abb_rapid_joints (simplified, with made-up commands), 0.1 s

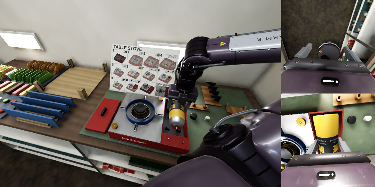R joints 20 126 -21 135 -66 25 -4, 300 -392 121, 0 0 -100, -75 -66 0, 65. L joints 8 130 -13 117 -68 34 -19, 354 447 163, 0 0 -100, 71 -71 0, 110. Torso joints 622. Base. Head -36 43. Camera 120 -49 539, 59 -43 -68, -59 -81 0
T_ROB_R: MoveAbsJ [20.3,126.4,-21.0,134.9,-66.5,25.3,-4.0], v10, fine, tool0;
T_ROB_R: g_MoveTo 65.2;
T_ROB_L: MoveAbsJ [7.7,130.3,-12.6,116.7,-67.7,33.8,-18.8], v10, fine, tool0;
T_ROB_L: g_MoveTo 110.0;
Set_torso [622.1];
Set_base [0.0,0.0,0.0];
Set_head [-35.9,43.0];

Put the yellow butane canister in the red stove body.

T_ROB_R: MoveAbsJ [19.9,126.0,-21.6,134.9,-66.1,24.4,-3.9], v40, fine, tool0;
T_ROB_R: g_MoveTo 55.5;
Set_base [0.0,0.3,0.0];
